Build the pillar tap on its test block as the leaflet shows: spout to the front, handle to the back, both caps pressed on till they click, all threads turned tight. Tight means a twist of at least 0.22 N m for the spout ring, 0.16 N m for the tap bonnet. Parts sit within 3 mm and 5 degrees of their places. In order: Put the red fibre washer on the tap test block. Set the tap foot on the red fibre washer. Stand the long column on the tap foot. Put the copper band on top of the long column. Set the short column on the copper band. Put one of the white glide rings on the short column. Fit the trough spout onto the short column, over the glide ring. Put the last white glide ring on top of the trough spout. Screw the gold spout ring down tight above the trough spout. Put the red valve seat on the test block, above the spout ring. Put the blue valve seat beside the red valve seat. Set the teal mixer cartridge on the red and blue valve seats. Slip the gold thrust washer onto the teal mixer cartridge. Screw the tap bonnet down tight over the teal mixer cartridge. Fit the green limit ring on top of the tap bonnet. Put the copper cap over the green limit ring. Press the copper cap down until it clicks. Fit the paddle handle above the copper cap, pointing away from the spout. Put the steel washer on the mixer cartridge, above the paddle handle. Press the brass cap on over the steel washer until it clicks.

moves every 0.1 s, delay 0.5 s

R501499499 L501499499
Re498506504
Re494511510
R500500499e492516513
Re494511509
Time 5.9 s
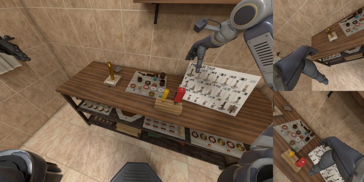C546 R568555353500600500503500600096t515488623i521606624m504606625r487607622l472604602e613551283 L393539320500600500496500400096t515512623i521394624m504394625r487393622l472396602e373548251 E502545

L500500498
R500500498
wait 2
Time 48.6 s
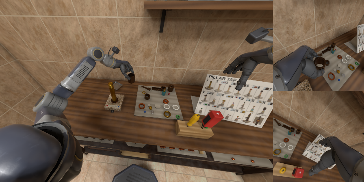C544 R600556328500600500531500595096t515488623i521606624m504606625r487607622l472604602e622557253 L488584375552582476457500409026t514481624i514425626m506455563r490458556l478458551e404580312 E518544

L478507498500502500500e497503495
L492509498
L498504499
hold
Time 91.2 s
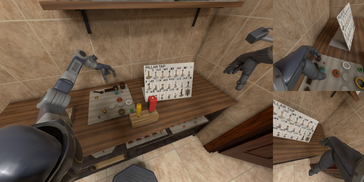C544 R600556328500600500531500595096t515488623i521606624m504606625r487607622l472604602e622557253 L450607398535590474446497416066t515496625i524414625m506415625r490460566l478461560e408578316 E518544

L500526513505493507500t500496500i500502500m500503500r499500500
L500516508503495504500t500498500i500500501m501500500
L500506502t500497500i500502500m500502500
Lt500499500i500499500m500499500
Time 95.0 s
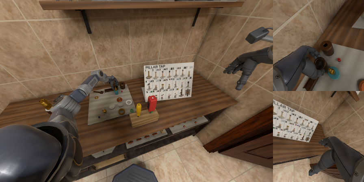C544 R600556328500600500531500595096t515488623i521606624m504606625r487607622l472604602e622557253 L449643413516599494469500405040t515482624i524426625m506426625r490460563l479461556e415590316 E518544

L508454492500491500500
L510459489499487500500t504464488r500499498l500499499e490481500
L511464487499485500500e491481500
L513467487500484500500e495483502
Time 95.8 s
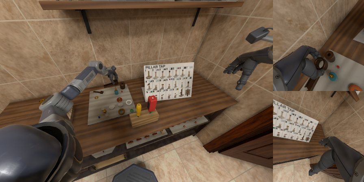C544 R600556328500600500532500595096t515488623i521606624m504606625r487607622l472604602e622557253 L453621410517598497484500401040t515482624i524427626m507426625r490459557l478459552e408582314 E518544

L514468487499483500500t505464489m499518494r500499500l500499499
L513468487500483500500
L513469487500483500500e514477512
L512471487499484500500
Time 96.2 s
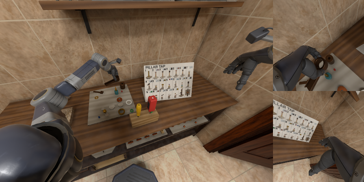C544 R600556328500600500531500595096t515488623i521606624m504606625r487607622l472604602e622557253 L458607405517598502510501400040t515482624i524427626m507426625r490458556l478459551e406575315 E518544

L510477489499488500500
L506484493500492500500
L502491496
hold
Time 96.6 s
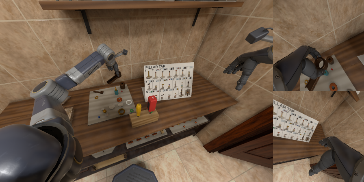C544 R600556328500600500532500595096t515488623i521606624m504606625r487607622l472604602e622557253 L464594399516598507535501406040t515482624i524427626m506427625r490457556l478458551e409567319 E518544

L500498499499500500500
hold
hold
hold
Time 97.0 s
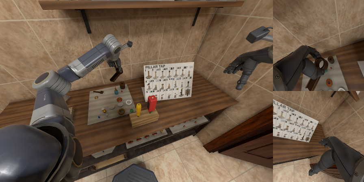C544 R600555328500600500531500595096t515488623i521606624m504606625r487607622l472604602e622556253 L468584396515598510553501415040t516482624i524427626m506427625r490457556l478458551e414559322 E518544

B500500506
B500499517
B501498529
B501498540
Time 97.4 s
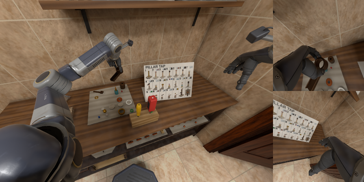C544 R600555328500600500531500595096t515488623i521606624m504606625r487607622l472604602e622556253 L468583395515598509553500415040t516482624i524427626m506427625r490457556l478458551e415559323 E518544

L499499499 B501497550
B502497558
B502496565
B502496571
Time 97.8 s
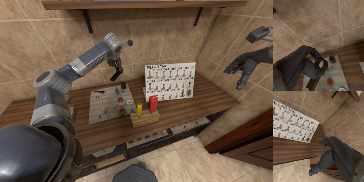C544 R600556328500600500532500595096t515488623i521606624m504606625r487607622l472604602e621556253 L468583395515598509553500415040t516482624i524427626m506427625r490457556l478458551e415559323 E518544

B502496574
B502496575
B502496575
B502496573
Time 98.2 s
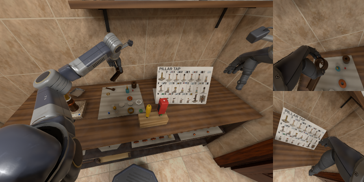C544 R600556328500600500531500595096t515488623i521606624m504606625r487607622l472604602e622556253 L468583395515598509553500415040t516482624i524427626m506427625r490457556l478458551e415559323 E518544

B502496569
B502497563
B501497555
Lt502464489i497519495 B501497545
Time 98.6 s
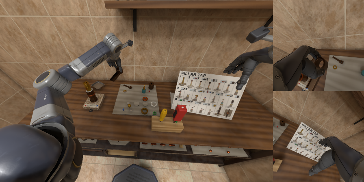C544 R600556328500600500531500595096t515488623i521606624m504606625r487607622l472604602e622556253 L468584395515598509553500415040t516482624i524427626m506427625r490457556l478458551e415559323 E518544

B501498535
B501499524
B500499512
hold
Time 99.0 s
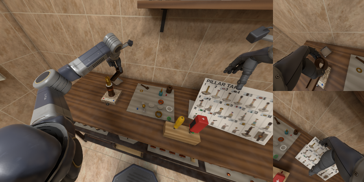C544 R600555328500600500531500595096t515488623i521606624m504606625r487607622l472604602e622556253 L468584395515598509553500415040t516482624i524427626m506427625r490457556l478458551e415559323 E518544

hold
hold
hold
hold
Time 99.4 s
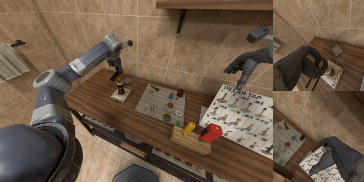C544 R600555328500600500531500595096t515488623i521606624m504606625r487607622l472604602e622556253 L468584395515598509553500415040t515482624i523427626m506427626r490457556l478458551e415559323 E518544

L499503499
L498508499
L498510499
L498509499
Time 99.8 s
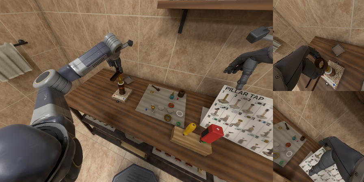C544 R600555328500600500532500595096t515488623i521606624m504606625r487607622l472604602e622556253 L468583395515598509553500415040t515482624i523427626m506427626r490457556l478458551e415559323 E518544

L499504499
hold
hold
L501499498498500503500
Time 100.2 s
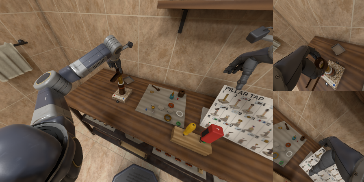C544 R600555328500600500531500595096t515488623i521606624m504606625r487607622l472604602e622556253 L468586396515598509553500415040t515482624i523427626m506427626r490457556l478458551e414560322 E518544

L501500499496500505500
L501501499495500505500
L501501499496500505500
L501502498
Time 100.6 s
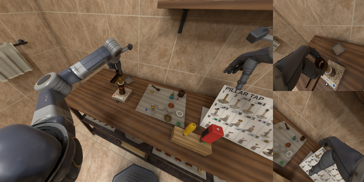C544 R600555328500600500531500595096t515488623i521606624m504606625r487607622l472604602e622556253 L468589396515598509553500415040t515482624i523427626m506427626r490457556l478458551e414562322 E518544

L500504498
L499507498
L499509499
L500514499e500505500
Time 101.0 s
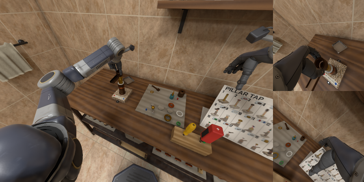C544 R600556328500600500531500595096t515488623i521606624m504606625r487607622l472604602e622556253 L468590396508600504553499415040t515482624i523427626m506427626r490457556l478458551e417560324 E518544

L500520499e499509499
L500523499e501512500
L500523498e500512499
L500518498
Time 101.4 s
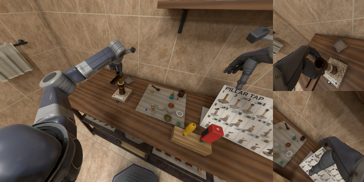C544 R600555328500600500531500595096t515488623i521606624m504606625r487607622l472604602e622556253 L468593396507600503553499415040t515482624i523427626m506427626r490457556l478458551e418561324 E518544

L500511498
L500504499
hold
hold
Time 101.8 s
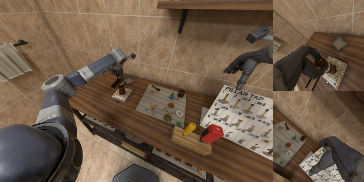C544 R600556328500600500531500595096t515488623i521606624m504606625r487607622l472604602e622556253 L468603396507600503553499415040t515482624i523427626m506427626r490457556l478458551e417565324 E518544

hold
hold
Lt502481496i499510498m500509497
Lt500499500i500501500m500501500
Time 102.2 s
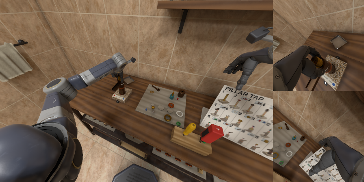C544 R600556328500600500532500595096t515488623i521606624m504606625r487607622l472604602e622556253 L468608396507600503553499415040t515482624i523427626m506427626r490457556l478458551e417569323 E518544

L500497498t500501500i500498500m500499500
L500497498t500502500i500497500m500497500
L500497499t500503500i500496500m500496500
L500496499t500507500i500493500m500493500r500501502l500501501
L500488499t500505500r500502504l501503503
L501478498500501500500t500502500r500501503l501502506
L508469495500503500500r500501506l501501504e505482504
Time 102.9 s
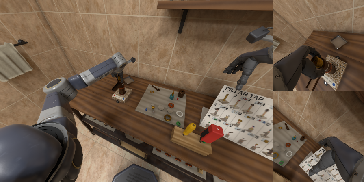C544 R600556328500600500531500595096t515488623i521606624m504606625r487607622l472604602e622556253 L468607396507600503553499415044t515485625i524426626m506425626r490457556l478458551e417569323 E518544

L517466491500506500500t500499500r500501505
L527479486500509501500r500501505l500500502
L534496483500512501500t500499500m501500500r500500502
L536509483500512501500r500500502l500500502e511505505
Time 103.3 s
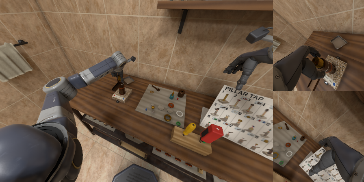C544 R600556328500600500531500595096t515488623i521606624m504606625r487607622l472604602e622557253 L468604396507600503553499415056t515490625i524419626m506419626r490458558l478459552e417567324 E518544

L536514483500512500500l500500502e511505505
L535515482500512500500
L535515482501513501500
L535515483501513501500l501501501
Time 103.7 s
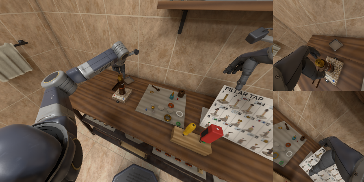C544 R600556328500600500532500595096t515488623i521606624m504606625r487607622l472604602e622557253 L475593392506600503546499411057t515490625i524418626m506417626r490460564l478460556e420561325 E518544

L535516483500512500500e516507505
L535515483500512500500e517504505
L535515482500512500500
L535516482500512501500
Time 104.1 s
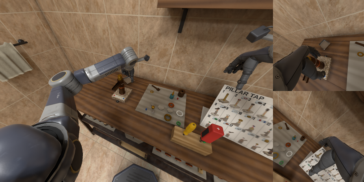C544 R600555328500600500531500595096t515488623i521606624m504606625r487607622l472604602e621556253 L491597385506600502528500404056t515489625i524418626m507418626r490460566l478460559e424563327 E518544

L535515483500512501500
L535515483500512500500e520507503
L535515483500512500500e522504503
L535515482500512500500
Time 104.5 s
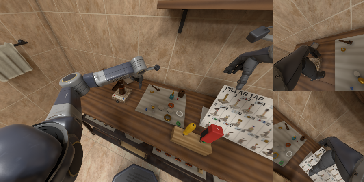C544 R600555328500600500531500595096t515488623i521606624m504606625r487607622l472604602e621556253 L507605377505600501509501400056t515489625i524418626m507418626r490460566l479461560e431566330 E518544

L534516482501513500500
L534515483501513500500
L535515483500512500500e525505500
L535515483500512501500e526503499
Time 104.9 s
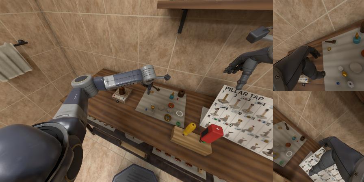C544 R600556328500600500531500595096t515488623i521606624m504606625r487607622l472604602e621556253 L523612370504600500490501400056t515489625i524418626m507418626r490460566l479461560e440570331 E518544

L535515483500512501500e526504498
L534515482500512500500
L534515482501512500500
L534515483501512500500
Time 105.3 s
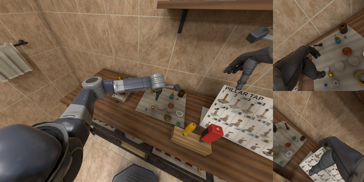C544 R600556328500600500531500595096t515488623i521606624m504606625r487607622l472604602e621556253 L539619362503600500471501404056t515489625i524418626m507418626r490460566l479461560e450574332 E518544

L534515483500512500500e526504493
L534515483500512500500
L533514484501512500500
L527512486500510500500
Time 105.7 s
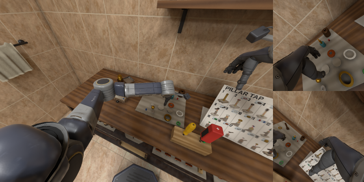C544 R600555328500600500532500595096t515488623i521606624m504606625r487607622l472604602e621556253 L555626355501600499454500411056t515489625i524418626m507418626r490460566l479461560e462575331 E518544

L519508490500507499500
L509503494
hold
hold
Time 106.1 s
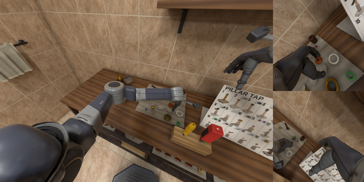C544 R600555328500600500531500595096t515488623i521606624m504606625r487607622l472604602e621556253 L570633347500600500438500422056t515489625i524418626m507418626r490460566l479461560e474578328 E518544

hold
L499500500
hold
L499504499
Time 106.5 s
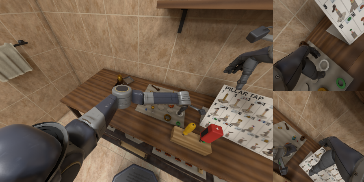C544 R599555328500600500532500595096t515488623i521606624m504606625r487607622l472604602e621556253 L580638343500600500430500429056t515489625i524418626m507418626r490460566l479461560e481580324 E518544

L498512500
L498518500e502506497
L498519500e503505497
L498514499
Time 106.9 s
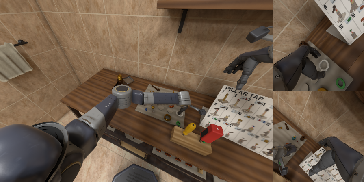C544 R599555328500600500531500595096t515488623i521606624m504606625r487607622l472604602e621556253 L580638343500600500430500429056t515489625i524418626m507418626r490460566l479461560e482580324 E518544

hold
L499500499
hold
Lm500500499
